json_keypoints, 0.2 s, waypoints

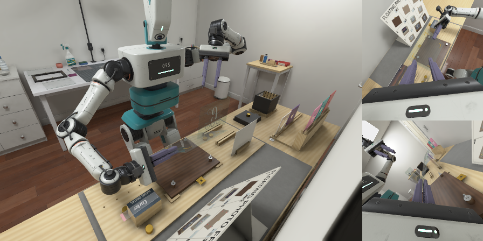R 457 -208 141, 3 100 -6, 55 -6 -83, 4. L 406 37 348, 33 -49 -81, -83 -56 0, 40. Base. Camera 864 -563 626, -61 58 -53, 68 74 3
{"right": {"points": [453.5, -327.7, 148.1, 450.1, -207.2, 151.4, 463.2, -208.7, 131.5]}, "left": {"points": [366.1, 95.1, 445.3, 380.5, 19.9, 348.1, 430.7, 53.6, 348.3]}, "base": [0.0, 0.0, 0.000]}

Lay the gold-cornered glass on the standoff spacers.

{"right": {"points": [447.7, -347.8, 140.2, 447.7, -227.3, 141.7, 455.0, -228.8, 122.6]}, "left": {"points": [365.9, 95.2, 445.4, 380.3, 20.0, 348.1, 430.6, 53.7, 348.4]}, "base": [-0.1, 0.0, 0.000]}
